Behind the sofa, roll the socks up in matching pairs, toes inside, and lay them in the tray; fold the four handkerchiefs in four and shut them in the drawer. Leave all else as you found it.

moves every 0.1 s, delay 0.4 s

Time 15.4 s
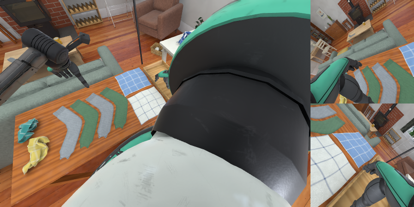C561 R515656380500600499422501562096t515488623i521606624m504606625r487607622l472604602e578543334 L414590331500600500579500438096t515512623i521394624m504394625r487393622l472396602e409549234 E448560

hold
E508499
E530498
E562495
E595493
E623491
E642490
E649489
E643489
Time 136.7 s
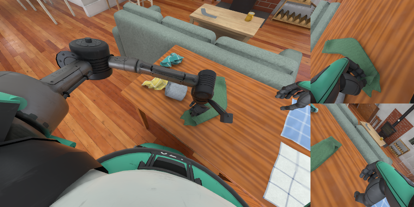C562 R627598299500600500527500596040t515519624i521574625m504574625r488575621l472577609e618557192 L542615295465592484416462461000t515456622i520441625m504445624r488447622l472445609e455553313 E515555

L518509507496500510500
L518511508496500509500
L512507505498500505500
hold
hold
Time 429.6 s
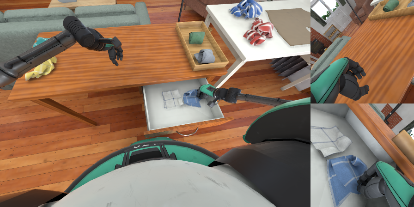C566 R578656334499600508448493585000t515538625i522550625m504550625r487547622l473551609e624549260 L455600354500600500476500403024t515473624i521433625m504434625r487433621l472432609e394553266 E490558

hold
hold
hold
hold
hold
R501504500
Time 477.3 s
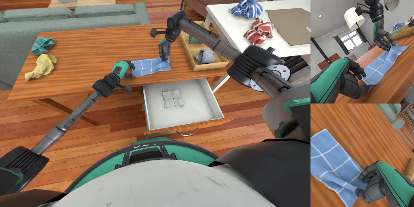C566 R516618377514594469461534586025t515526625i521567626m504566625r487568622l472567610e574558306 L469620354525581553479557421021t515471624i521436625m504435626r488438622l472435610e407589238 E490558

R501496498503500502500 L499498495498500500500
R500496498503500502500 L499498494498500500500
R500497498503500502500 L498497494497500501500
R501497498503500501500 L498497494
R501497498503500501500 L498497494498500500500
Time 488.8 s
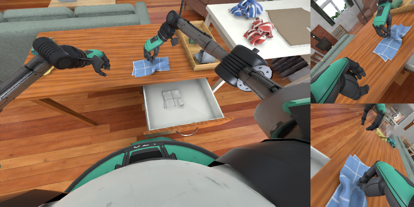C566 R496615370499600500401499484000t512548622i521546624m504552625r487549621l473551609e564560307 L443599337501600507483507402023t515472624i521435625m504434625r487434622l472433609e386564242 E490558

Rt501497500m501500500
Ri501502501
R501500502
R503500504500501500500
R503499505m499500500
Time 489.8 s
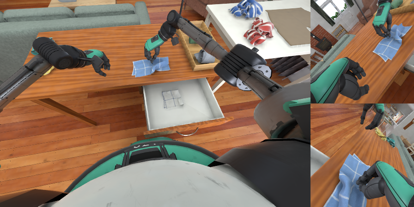C566 R497615371499600500401499485000t512544621i523549625m503552626r487551622l473553609e563559307 L443599337501600507483507402023t515472624i521435625m504434625r487434622l472433609e386564242 E490558

R504500504
R504500504
R504500504500501500500
R504500504
R505501504
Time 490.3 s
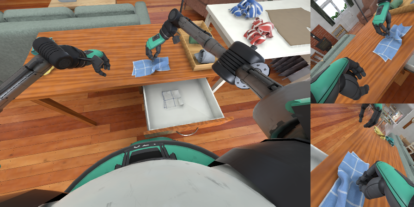C566 R499615374499600499401498486000t512544621i523549625m503552626r487551622l473553609e562558308 L443599337501600507483507402023t515472624i521435625m504434625r487434622l472433609e386564242 E490558

R504501503500501500500
R505501503
R506501502
R506501501m500498499
R506502501500501500500
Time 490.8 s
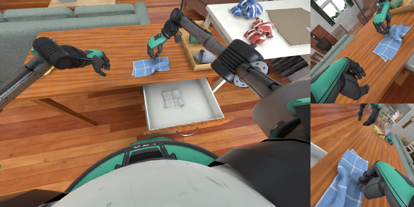C566 R501615376498600499401498486000t512544621i523549625m503552626r487551622l473553609e560557308 L443599337501600507483507402023t515472624i521435625m504434625r487434622l472433609e386564242 E490558

R505502501
R505502501500501500500
R505503501
R505503501
R505503500500501501500
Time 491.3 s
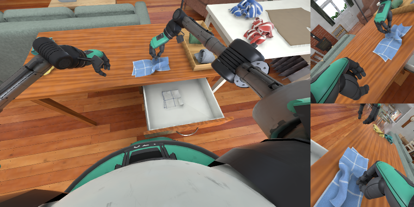C566 R504616377498600499401498488000t512544621i523549625m503552626r487551622l473553609e561557308 L443599337501600507483507402023t515472624i521435625m504434625r487434622l472433609e386564242 E490558

R505503500t502505499i499495498m501497499r500496500l500496500
R505503501t503512496i498491496m501495498
R505503501500501500500t504515494i498490495m501494497
R504503500
R504503499500501500500t504513495
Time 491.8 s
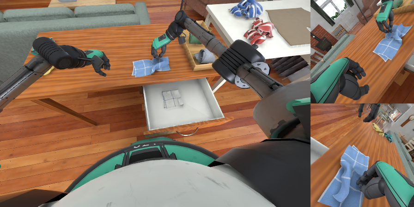C566 R506618378498600499401498489000t512544621i523549625m503552626r487551622l473553609e562558308 L443599337501600507483507402023t515472624i521435625m504434625r487434622l472433609e386564242 E490558

R504502497500501501500i497496498
R504502496
R503501495500501500500t504512496i496495498
R501500494i496493497
R501500494500501500500
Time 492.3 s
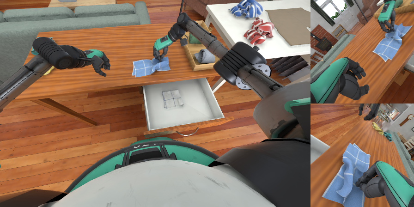C566 R509620378497600499400497491000t513547621i524543623m503552626r487547622l473549609e563558307 L443599337501600507483507402023t515472624i521435625m504434625r487434622l472433609e386564242 E490558

R502500494t505512495i498491496
R501500494m501492496
R501500494
R501500494500501500500
R502500494
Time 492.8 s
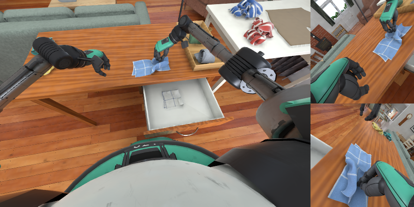C566 R510620375497600499400497493000t511548622i520545624m503553626r487547622l473549609e568561306 L443599337501600507483507402023t515472624i521435625m504434625r487434622l472433609e386564242 E490558

R502500494
R501500494e509499498
R501500494e509499498
R501499494
R501499494500501500500
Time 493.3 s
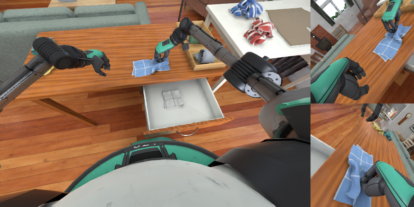C566 R511620372497600500400497494000t510548621i519545624m503553626r487547622l473549609e573563303 L443599337501600507483507402023t515472624i521435625m504434625r487434622l472433609e386564242 E490558

R501500494
R501500493
R502500494
R502499494
R501499494
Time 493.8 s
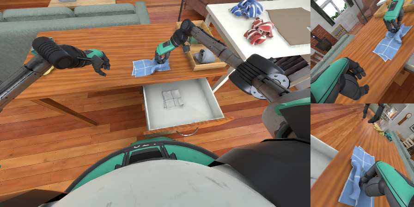C566 R511620369497600500400497494000t510548621i519545624m503553626r487547622l473549609e578563302 L443599337501600507483507402023t515472624i521435625m504434625r487434622l472433609e386564242 E490558

R502500494499501500500
R501500494
R501500494500501500500
R501500494
R502500494
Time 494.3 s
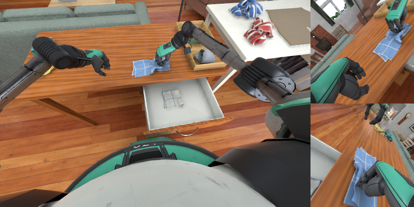C566 R512620366497600500400497495000t510548621i519545624m503553626r487547622l473549609e581564300 L443599337501600507483507402023t515472624i521435625m504434625r487434622l472433609e386564242 E490558

R502500494
R502500494
R502500494500501500500
R502499494
R502499494
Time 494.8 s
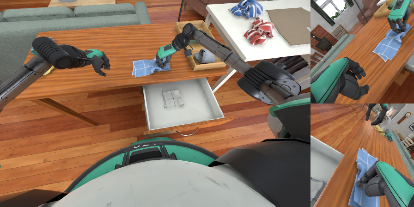C566 R513620363497600500400497496000t510548621i519545624m503553626r487547622l473549609e584565298 L443599337501600507483507402023t515472624i521435625m504434625r487434622l472433609e386564242 E490558

R502500495500501500500
R502500495
R502499494500501500500
R502499494
R502499495499501500500
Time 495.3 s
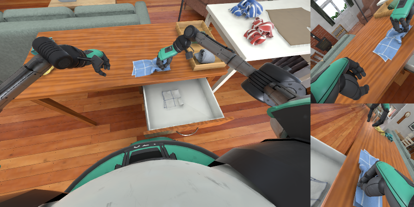C566 R514620360497600500400497497000t510548621i519545624m503553626r487547622l473549609e588565296 L443599337501600507483507402023t515472624i521435625m504434625r487434622l472433609e386564242 E490558

R502498495
R503497495500502500500
R503497496
R503496496500502500500
R503496496
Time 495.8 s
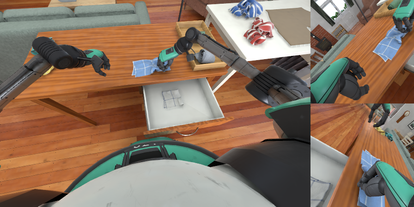C566 R515620357497600500400497499000t510548621i519545624m503553626r487547622l473549609e591565294 L443599337501600507483507402023t515472624i521435625m504434625r487434622l472433609e386564242 E490558

R503496496500501500500
R503496497500501500500
R503495498500501500500t506508497i501497498m502493496r500504500l500503500
R503495498500501500500t505500500i503501501m501496498l500504500
R503495497500501500500t504496501i503504502m501497499
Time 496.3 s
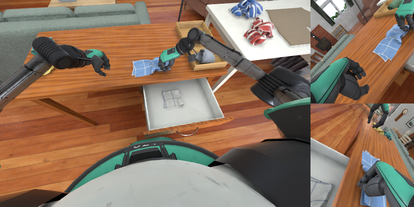C566 R517618355497600500400497502000t510548621i519545624m503553626r487547622l473549609e594565292 L443599337501600507483507402023t515472624i521435625m504434625r487434622l472433609e386564242 E490558

R502495497500501500500t503496501m500497499
R502495497500501500500i502503501
R503495498500501500500m500498499
R503495498500501500500t501497500i501503501
R503495499500502500500i501503501
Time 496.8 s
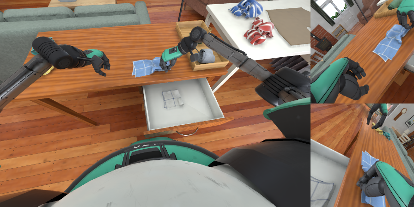C566 R518616354497600500400497504000t511547622i521546624m504553626r487550621l473552609e597564291 L443599337501600507483507402023t515472624i521435625m504434625r487434622l472433609e386564242 E490558

R503495499
R503494499t501497501
R503494499499501501500i501503501
R502494499
R502495498500501500500
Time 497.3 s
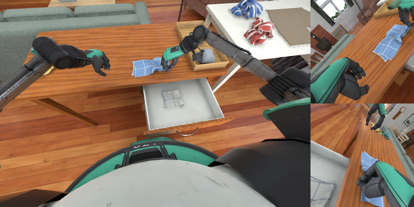C566 R520613353497600500400497506000t512546621i522547624m503553627r487551622l473553609e599563290 L443599337501600507483507402023t515472624i521435625m504434625r487434622l472433609e386564242 E490558

R502496498
R501498499
Rm500498499
hold
Ri500499500
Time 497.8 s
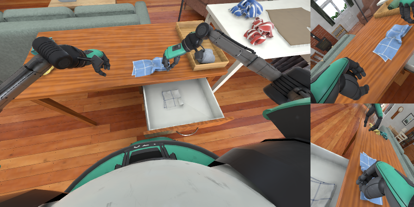C566 R521611352497600500400497508000t512545621i524550625m503552626r487551622l473553609e601562289 L443599337501600507483507402023t515472624i521435625m504434625r487434622l472433609e386564242 E490558

R509496498500503500500t500497501i500501501m500501500r500502500l499502500
R523491495500508501500t499489502i500509502m500507500r500508500l500506500
R532487493500511501500t499481502i500516501m500518502r500516501l499515500
R535487491501512501500t500482502i500516501m501512500r501513500l500516500
R534487491501512501500t501488501i500514500m501511499l499512500
R534487492500512502500i499508499r500506500l500506500
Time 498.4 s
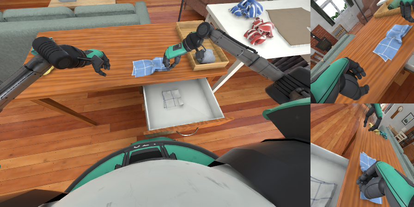C566 R523610352497600500401497510000t513544621i524550626m503552626r487551622l473553609e602561288 L443599337501600507483507402023t515472624i521435625m504434625r487434622l472433609e386564242 E490558

R534486493500511502500t502499500i498504499
R534486493500511501500r500503500
R525490494500508500500
R511495497500504500500
hold
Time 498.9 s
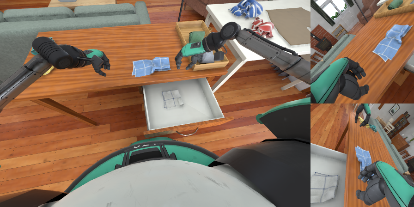C566 R540603348495600502405494531029t513524624i523569627m504568626r488567622l472571610e617551275 L443599337501600507483507402023t515472624i521435625m504434625r487434622l472433609e386564242 E490558

Rt501500501
hold
Rt501500500 B500495500
B500484500
B500471500
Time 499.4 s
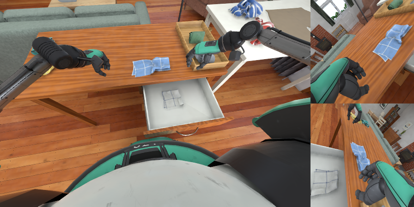C566 R550599346494600503409493542030t514524624i522570626m504570625r488569622l472572610e623542268 L443599337501600507483507402023t515472624i521435625m504434625r487434622l472433609e386564242 E490558

B500463500
B500462500
B500469500
B500482500
hold
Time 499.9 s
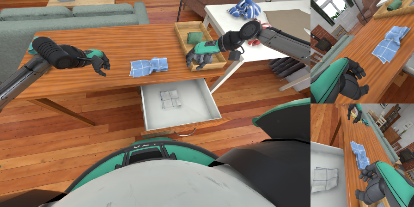C566 R551599346495600503409494542030t515524624i522570626m504570625r488569622l472572610e625542268 L443599337502600507483507402023t515472624i521435625m504434625r487434622l472433609e388564243 E490558

R495498499
hold
hold
hold
hold
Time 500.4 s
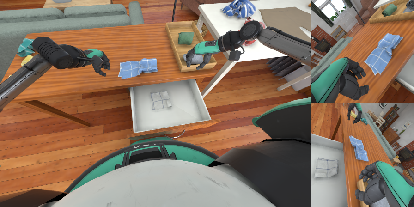C566 R550599346494600503409493542030t515524624i522570626m504570625r488569622l472572610e622542267 L443599337501600507483507402023t515472624i521435625m504434625r487434622l472433609e385564242 E490558

hold
L500500501500501500500t500501500i500499500m500499500r500499500l500498500
L506500506500507500500t500506500i500493500m500494500r500493500l500493500
L512500511500513500500t500507500i500492500m500493500r500492500l500492500
L515500513500517500500t500506500m500494500
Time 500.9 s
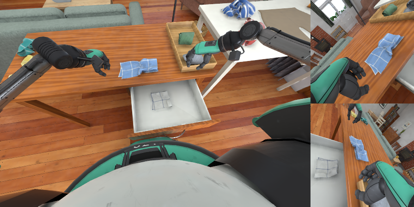C566 R550599346494600503409493542030t515524624i522570626m504570625r488569622l472572610e622542267 L443599337501600507483507402023t515472624i521435625m504434625r487434622l472433609e385564242 E490558

L515501514500517500500
L515502514500517500500
L516502514500517500500
L517503514500517500500
L517503514500517500500
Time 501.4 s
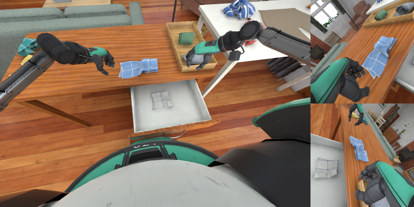C566 R550599346494600503409493542030t515524624i522570626m504570625r488569622l472572610e623542268 L447599340502600506467507406036t515478624i521427625m504428625r487427622l472425609e388565247 E490558

L516504514500517500500
L516504514500516500500
L517504514500516500500
L518504515500517500500
L520505516500517501500
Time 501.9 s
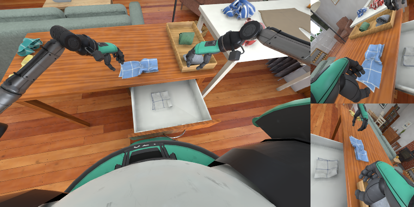C566 R550599346494600503409493542030t515524624i522570626m504570625r488569622l472572610e623542268 L456601348503600505439506421038t515479624i521426625m504427625r487426622l472424609e394566257 E490558

L522506517500517501500
L523507518500517501500
L523509518500516501500
L521511516500516502500
L518514513500516502500
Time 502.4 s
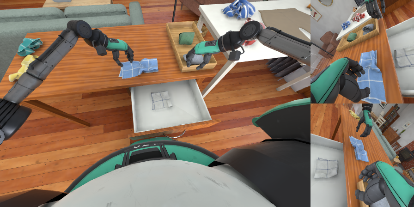C566 R550599346494600503409493542030t515524624i522570626m504570625r488569622l472572610e623542268 L465604356504600503418505443038t515479624i521426625m504427625r487426622l472424609e405566269 E490558

L512522508500514501500
L506528503500510500500
L502519500501506500500
L500506500
hold
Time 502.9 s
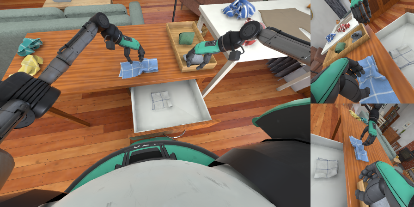C566 R550599346494600503409493542030t515524624i522570626m504570625r488569622l472572610e623542268 L476609364502600500404502471038t515479624i521426625m504427625r487426622l472424609e423562282 E490558

hold
hold
L500500500
hold
L501500500
hold
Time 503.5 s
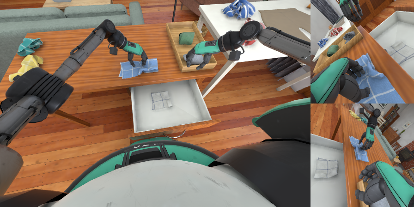C566 R550599346494600503409493542030t515524624i522570626m504570625r488569622l472572610e623542268 L478617365502600501402502481038t515479624i521426625m504427625r487426622l472424609e430562284 E490558

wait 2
L500504502
L500509504499499501500
L500507503
L500502501500500500500
hold
